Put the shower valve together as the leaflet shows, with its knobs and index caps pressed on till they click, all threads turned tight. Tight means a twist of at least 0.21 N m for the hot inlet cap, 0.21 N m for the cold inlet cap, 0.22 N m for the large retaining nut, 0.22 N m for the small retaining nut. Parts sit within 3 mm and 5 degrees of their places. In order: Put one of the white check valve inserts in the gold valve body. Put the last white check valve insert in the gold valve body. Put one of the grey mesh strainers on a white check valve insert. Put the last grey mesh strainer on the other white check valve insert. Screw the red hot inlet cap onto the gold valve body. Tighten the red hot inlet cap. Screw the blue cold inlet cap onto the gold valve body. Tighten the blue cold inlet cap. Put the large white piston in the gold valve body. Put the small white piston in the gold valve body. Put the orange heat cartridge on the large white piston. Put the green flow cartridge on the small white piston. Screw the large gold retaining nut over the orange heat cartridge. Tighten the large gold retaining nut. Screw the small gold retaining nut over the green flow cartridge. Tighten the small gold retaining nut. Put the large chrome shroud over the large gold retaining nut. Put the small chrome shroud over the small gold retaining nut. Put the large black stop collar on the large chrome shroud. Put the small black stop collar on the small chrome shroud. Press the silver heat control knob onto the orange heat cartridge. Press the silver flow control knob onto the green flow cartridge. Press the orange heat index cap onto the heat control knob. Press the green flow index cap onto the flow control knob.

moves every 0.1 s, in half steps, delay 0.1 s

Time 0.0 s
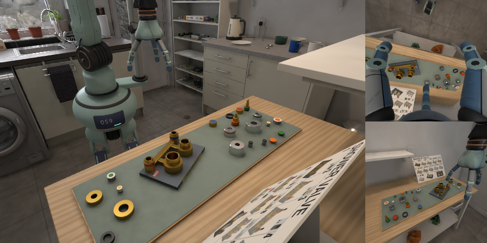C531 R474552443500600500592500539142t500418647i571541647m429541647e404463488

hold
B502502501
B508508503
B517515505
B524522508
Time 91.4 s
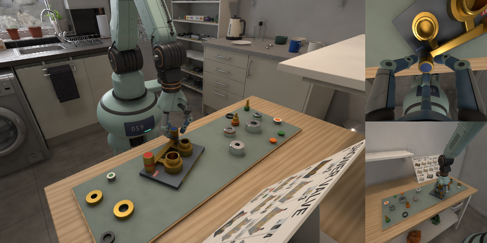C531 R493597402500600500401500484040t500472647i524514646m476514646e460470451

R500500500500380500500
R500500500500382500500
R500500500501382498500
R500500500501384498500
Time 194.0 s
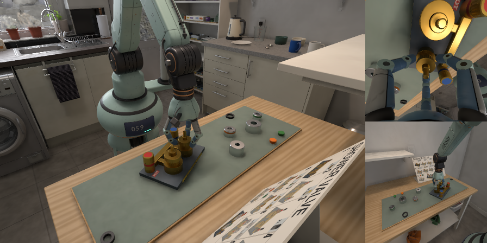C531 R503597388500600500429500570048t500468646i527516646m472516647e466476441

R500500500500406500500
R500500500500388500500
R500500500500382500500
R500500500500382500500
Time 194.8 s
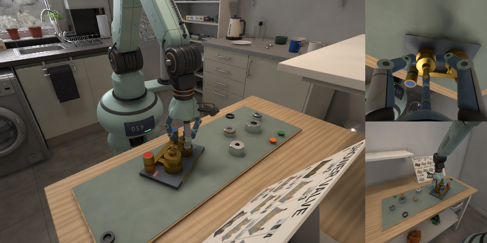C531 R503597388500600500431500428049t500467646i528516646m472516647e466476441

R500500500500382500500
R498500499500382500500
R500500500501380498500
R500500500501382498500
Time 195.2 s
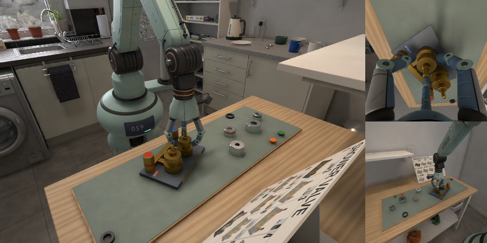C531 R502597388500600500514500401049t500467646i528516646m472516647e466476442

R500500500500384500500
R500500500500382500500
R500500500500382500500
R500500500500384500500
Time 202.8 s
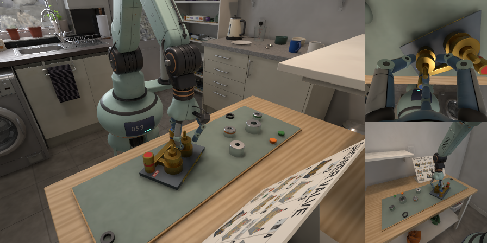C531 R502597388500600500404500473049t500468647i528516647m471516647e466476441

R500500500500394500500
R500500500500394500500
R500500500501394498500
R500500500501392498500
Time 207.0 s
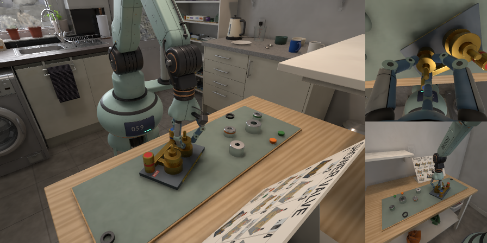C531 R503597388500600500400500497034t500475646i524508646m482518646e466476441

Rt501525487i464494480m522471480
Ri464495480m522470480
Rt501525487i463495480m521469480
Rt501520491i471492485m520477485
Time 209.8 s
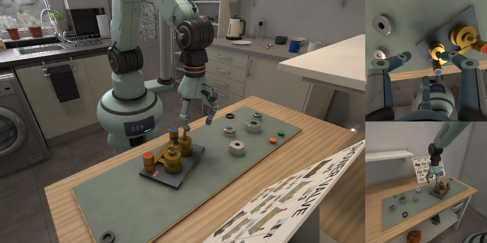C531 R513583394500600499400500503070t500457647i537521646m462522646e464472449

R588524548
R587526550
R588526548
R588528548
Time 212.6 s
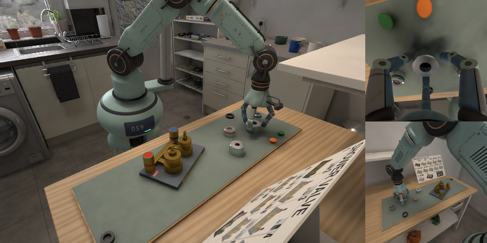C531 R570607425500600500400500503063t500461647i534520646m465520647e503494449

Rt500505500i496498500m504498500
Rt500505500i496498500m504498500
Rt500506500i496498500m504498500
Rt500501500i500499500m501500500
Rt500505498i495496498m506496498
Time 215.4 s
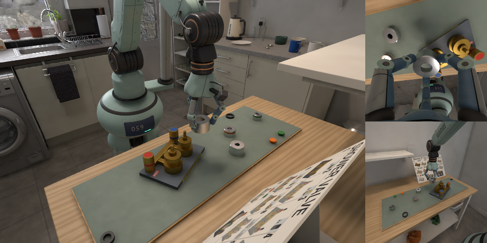C531 R513578384501600501400501503051t500467646i529517646m470517646e466474445

R420504442
R436508453
R458508469
R481504485
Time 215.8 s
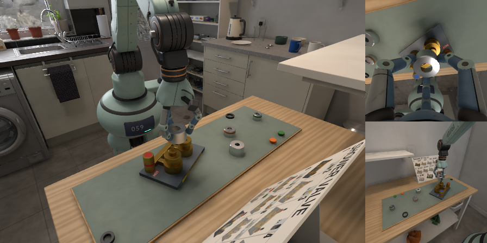C531 R496578372500600501400500503051t500467646i529517646m470517646e462475441

R493500496
hold
R500500500
hold
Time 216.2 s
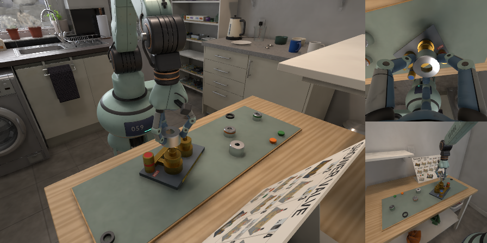C531 R493579370500600501400500503051t500467646i529517646m470517646e461475440

R503508499
R504518502
R504526502
R502530501
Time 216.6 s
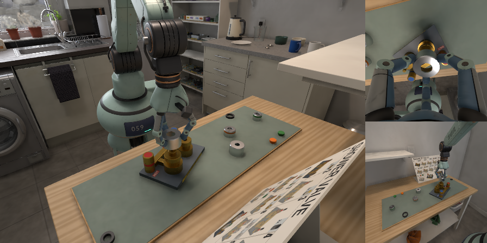C531 R493581371500600501400500503051t500467646i529517646m470517646e461476439

R500534500
R500532500
R500528500
R500524500
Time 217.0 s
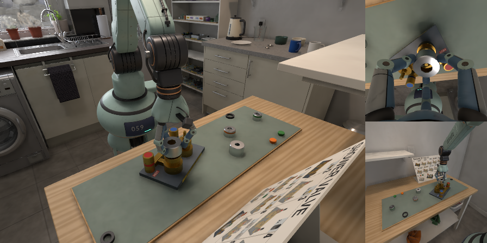C531 R494588370500600501400500503051t500467646i529517646m470517646e463478436

R500520500
R500518500
R499520502
R499520502i486493496m513491496
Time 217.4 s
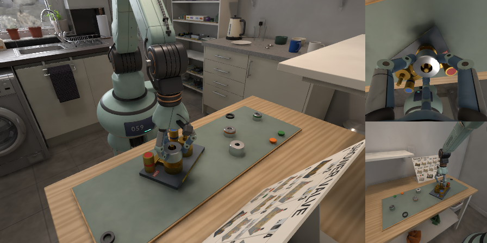C531 R494593370500600501400500503051t500467646i529517646m470517646e464479434

R500516500
R500512500
R499510502
R499508502t500508498i490495497m510493497
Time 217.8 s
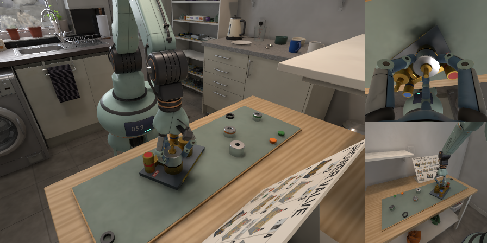C531 R494596370500600501400500503051t500467646i529517646m470517646e464481433

R500506500t500503499i496498499m503498499
Rt500499500i501501500m499501500
Rt500497500i503502500m497502500
Rt500495500i504503500m496502500
Rt500493500i505503500m495503500
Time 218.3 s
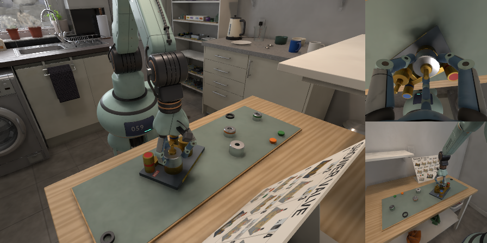C531 R494597370500600501400500503055t500466646i530518646m468518646e465481432

Rt500495500m498501500
Ri502501500m499501500
hold
hold
R500474500
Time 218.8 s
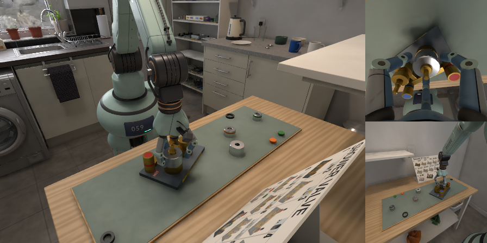C531 R494597370500600501400500503065t500459646i535521646m465520646e465481432

R504448502i500499500
R526432511t500504499i495497499m505497499
R552434522t500501500i500499500m500500501
R576456531500500500500t500505499i495497499m505497499
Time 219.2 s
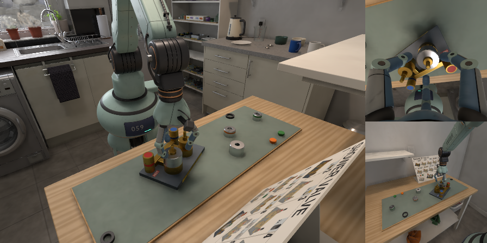C531 R496588371500600500400500503064t500460646i534520646m465520646e464478437

R593488537t500500501i501501501m499501501
R595516538
R593534537t500498501
R592544536499500497500t500499500
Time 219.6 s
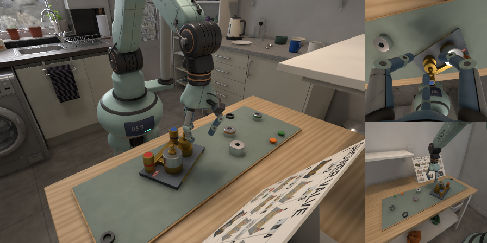C531 R515584379499600500400499503060t500462647i533519646m467519647e470478440

R592548539
R589546537
R587546536
R571536528
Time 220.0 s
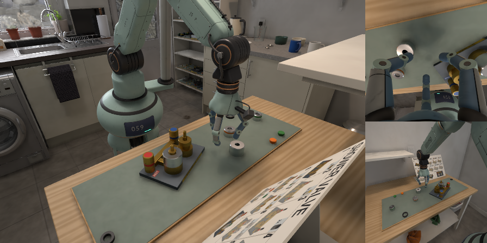C531 R535594387500600500400500503062t500461647i533520647m466520647e481485438

R547524518
R522512509
hold
hold
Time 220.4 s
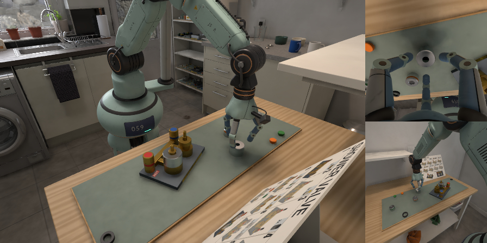C531 R546599392500600500400500503062t500461647i533520647m466520647e488490437

hold
hold
R500512500
R500524500
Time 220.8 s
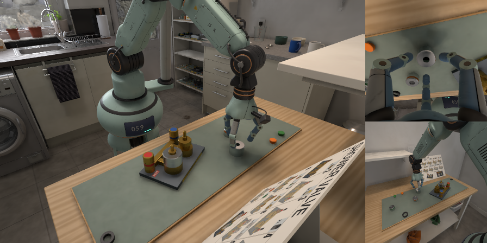C531 R546599392501600500400501503062t500461647i533520647m466520647e488490437

R501530498501500503500
R501528498
R500520500
R500512500
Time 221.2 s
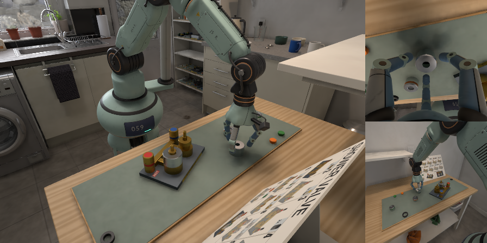C531 R546605392500600500400500503062t500461647i533520647m466520647e491493435

R500506500
hold
hold
Rt500505500i496497500m505497500
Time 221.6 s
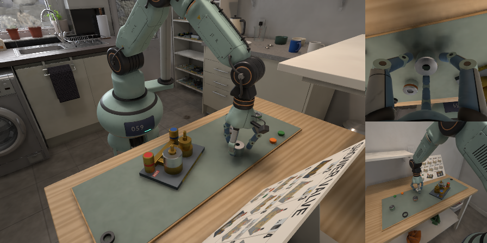C531 R546607392500600500400500503062t500461647i533520647m466520647e491493435

hold
Rt500505500i496497500
Rt500505500i496497500m505497500
Rt500505500i496498500m505497500
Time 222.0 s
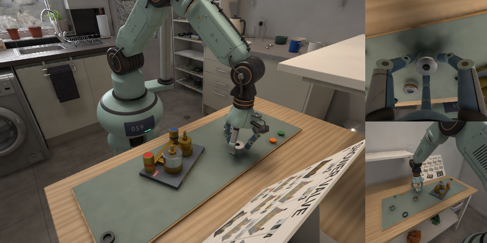C531 R546607392500600500400500503052t500466647i529517647m471517647e491493435

Rt500505500i495498500m505497500
Rt500502500i495498500m505497500
Rt500504499i495497498m505497498
Rt500508497i490494496m511494495
Rt500512496i486491494m515491493
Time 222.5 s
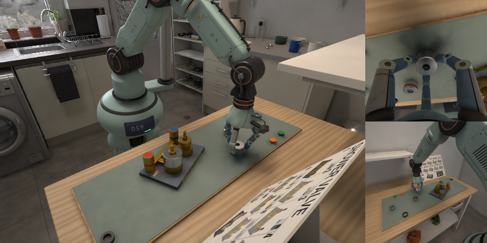C531 R546607392500600500400500503045t500469647i527515647m474515647e491493435

Ri486492494m514492494
hold
hold
R498480499
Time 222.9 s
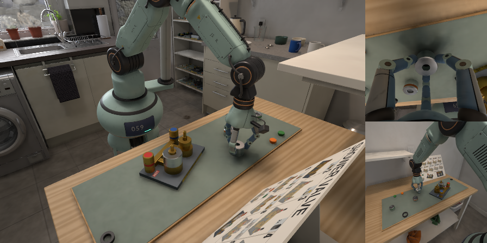C531 R546607392500600500400500503043t500470647i526514646m475514646e491493435

R491458500500502500500
R459444497500512500500
R427440493500520500500
R413438493500524500500
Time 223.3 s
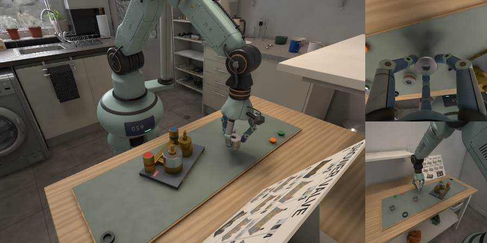C531 R540598391500600500400500509043t500470647i526514646m475514646e487488437

R413438493502524501500
R418438493502522501500
R418442493501522503500
R413454493501524503500
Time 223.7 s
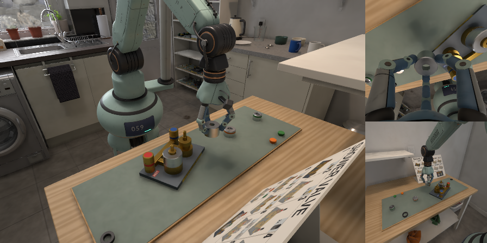C531 R522584390501600500403501526043t500470647i526514646m475514646e472477443

R413468493502524501500
R429486494500520500500
R450500496499514502500
R474504498501508503500
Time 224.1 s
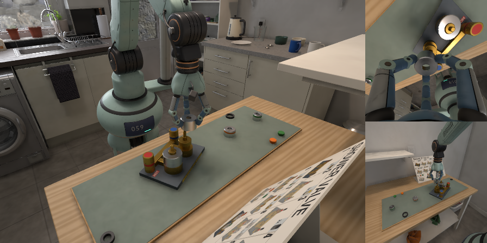C531 R505578388501600500409501541043t500470647i526514646m475514646e462471449

R492502498
hold
hold
R502508501
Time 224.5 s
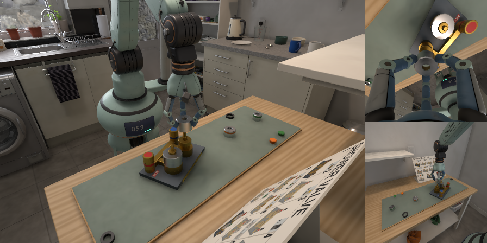C531 R502579388500600501410500543043t500470647i526514646m475514646e461471449

R502516501
R502526501
R500530500
R499534502
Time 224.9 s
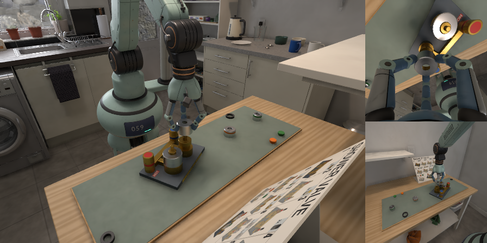C531 R503583388500600501410500543043t500470647i526514646m475514646e462472448

R500534500
R500528500
R500522500
R500520500
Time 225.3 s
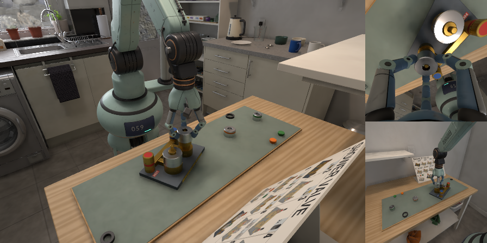C531 R503590388500600501410499543043t500470647i526514646m475514646e464474445

R500520500
R499518502
R499518502
R500516500
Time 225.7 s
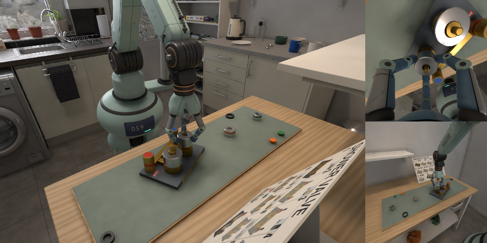C531 R503594388500600501410500543043t500470647i526514646m475514646e465475443

R500514500
R500510500
R500508500t500508497i490495496m510495496
Rt500503499i496498499m504498499
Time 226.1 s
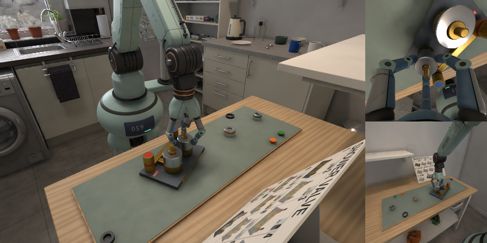C531 R503597388500600501410500543043t500470647i526514646m475514646e466476441

Rt500499500i501500500m499500500
Rt500496500i503501500m497501500
Rt500495500i504502500m496502500
Rt500494500i505503500m494503500
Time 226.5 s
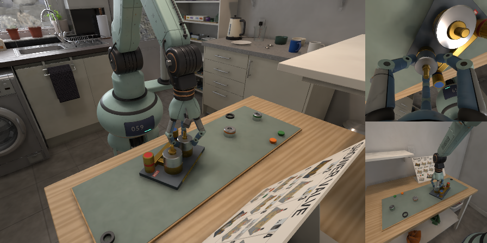C531 R503597388500600501410500543048t500468646i528516646m473516647e466476441

Rt500496500i503502500m496503500
Rt500498500
hold
hold
R500470500
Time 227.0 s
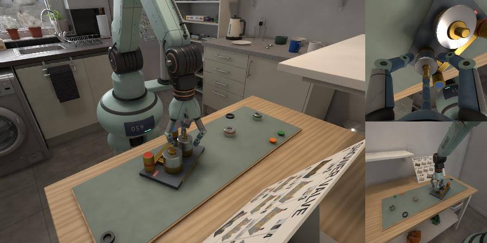C531 R503597388500600501410500543057t500463647i532518646m468519647e466476441

R500440500
R500426500
R500434500
R500460500
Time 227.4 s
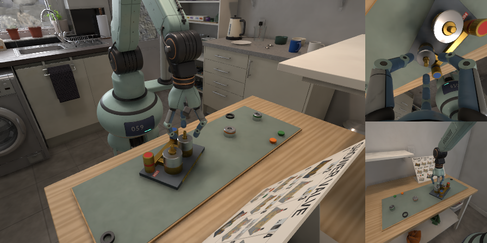C531 R503587388500600500410500543057t500463647i532518646m468519647e463473446

hold
R500500500
hold
Ri500501500
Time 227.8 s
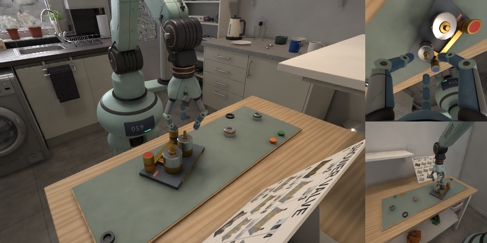C531 R503581388500600500410500543057t500463647i532518646m468519647e462471448

Rt500494502i505504502m495503502
Rt500483504i518511504m482510504
Rt500463502i529517502m469518502
Rt500464499i531518499m467519498
Rt500473496i524514496m476514496
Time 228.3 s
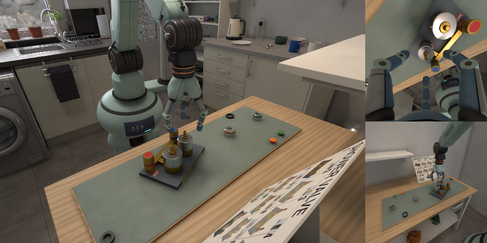C531 R503581388500600501410500543092t500446651i547527650m453527651e462471448

Rt500487497
hold
hold
hold
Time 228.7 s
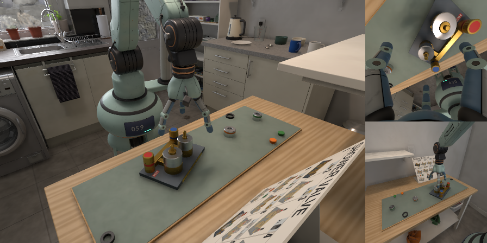C531 R503581388500600501410500543142t500418647i570540647m430541647e462471448

R507500508500498500500t500506500i495497500m505497500
R517500520500496500500t500512500i489494500m510494500
R525502531500492500500i490494500
R530502538500490500500t500509499i490494499m509495499
